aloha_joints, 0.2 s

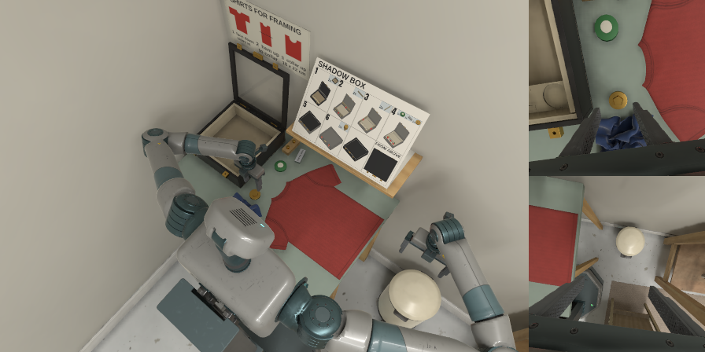R joints 79 69 -77 123 -92 95 -127, 480 -376 279, 0 0 -100, 1 -100 0, 128. L joints 47 65 -69 127 65 -85 59, 425 345 102, -1 1 -100, -1 -100 -1, 64. Torso joints 824. Base. Camera -76 -301 1565, 33 37 -87, 63 -77 -9
[0.815, 1.141, -1.212, 2.214, 1.129, -1.485, 1.026, 0.50, 1.382, 1.200, -1.340, 2.151, -1.600, 1.655, -2.213, 1.00, 0.824, 0.000, 0.000, 0.000]

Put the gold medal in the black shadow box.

[0.757, 1.121, -1.238, 2.176, 1.054, -1.431, 1.024, 0.48, 1.382, 1.200, -1.340, 2.151, -1.600, 1.655, -2.213, 1.00, 0.824, 0.000, 0.000, 0.000]
